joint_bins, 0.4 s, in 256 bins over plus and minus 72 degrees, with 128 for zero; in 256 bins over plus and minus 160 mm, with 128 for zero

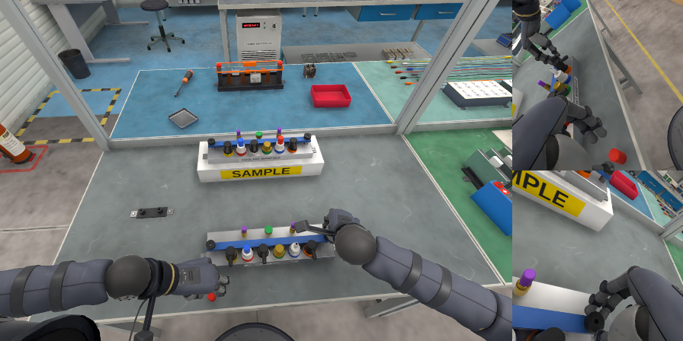R joints 26 42 -64 122 4 -85 78, 426 -152 66, 0 0 -100, 99 -17 0, 8, tips 1 34 121, 25 56 124, 4 59 125, -10 43 56, -22 42 51. L joints 7 67 -64 136 30 -36 3, 238 142 59, 1 -3 -100, -38 93 -4, 29, tips 15 -25 125, 23 -69 125, 7 -69 125, -10 -40 66, -21 -39 59. Torso joints 849. Base. Camera 126 11 694, 62 8 -78, 14 -99 0

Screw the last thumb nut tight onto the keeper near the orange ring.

128 127 128 128 127 126 129 1 119 129 130 128 128 129 128 127 129 128 128 128 128 128 128 128 128 128 128 128 128 128 75 128 128 128 128 128 128 128 128 128 128 128 128 128 128 128 128 128 128 128
